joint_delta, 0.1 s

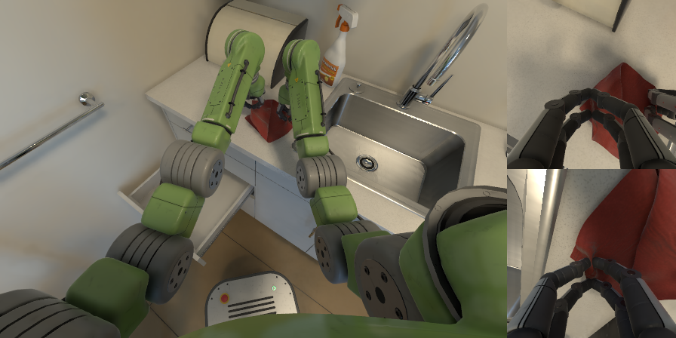R joints 3 24 48 50 123 138 52, 659 -245 938, 23 -8 -97, 33 94 0, 0, tips 18 -7 147, 18 8 148, -18 4 147, -18 -5 147. L joints -28 45 44 22 29 -105 131, 699 -114 984, 39 -13 -91, -33 -94 0, 0, tips 18 3 147, 18 -5 148, -18 -6 147, -18 9 147. Torso joints 638. Camera 104 -14 1471, 53 -9 -84, -17 -98 0

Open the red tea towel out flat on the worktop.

R499513532476470539471500t500534476i500453461m500454460r500546461 L500498502501500499500501t500466475i500548458m500546462r500454463
